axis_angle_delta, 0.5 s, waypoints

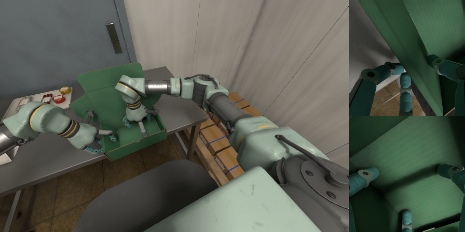R 514 -41 16, 0 1 -100, -52 86 0, 103, tips 0 -57 146, 54 29 145, -53 30 146. L 463 127 38, 1 -33 -94, 3 -94 33, 29, tips 0 43 147, 12 -7 147, -8 -7 149. Base. Camera 94 -32 527, 61 -28 -74, -42 -91 0

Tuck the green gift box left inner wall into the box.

right position: -0.1 -0.2 -1.3; rotation: -0.98 0.01 -0.20 0.7; gripper: 10.3; thumb: 0.0 -0.3 0.0; index: -0.3 0.0 0.1; middle: 0.1 0.0 0.1
left position: 0.1 0.1 0.1; rotation: -1.00 -0.03 0.01 2.9; gripper: 2.5; thumb: 0.0 -2.9 -0.9; index: -3.1 1.8 -2.3; middle: 3.1 2.0 -2.7
base: 0.0 0.0 0.0
